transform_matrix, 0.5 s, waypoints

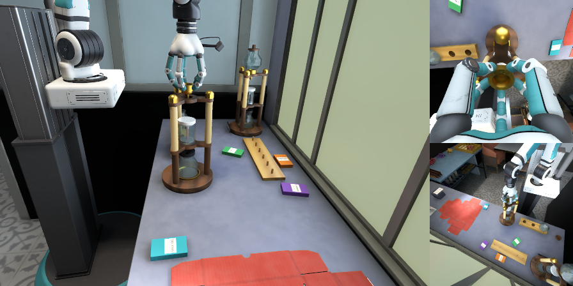R 406 -198 356, 0 1 -100, -90 -44 0, 44, tips 0 -29 146, 27 -9 146, 17 25 146, -18 24 146, -28 -9 146. Base. Camera 326 -981 531, 20 88 -43, 98 -20 4
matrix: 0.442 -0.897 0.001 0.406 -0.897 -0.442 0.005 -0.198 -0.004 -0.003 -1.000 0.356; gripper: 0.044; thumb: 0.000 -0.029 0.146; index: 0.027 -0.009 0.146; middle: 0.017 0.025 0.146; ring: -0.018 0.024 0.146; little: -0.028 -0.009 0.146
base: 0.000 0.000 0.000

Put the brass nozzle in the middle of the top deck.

matrix: 0.441 -0.897 0.001 0.408 -0.897 -0.441 0.005 -0.199 -0.005 -0.003 -1.000 0.349; gripper: 0.029; thumb: 0.000 -0.014 0.140; index: 0.006 -0.003 0.135; middle: 0.004 0.010 0.136; ring: -0.004 0.007 0.136; little: -0.006 -0.003 0.136
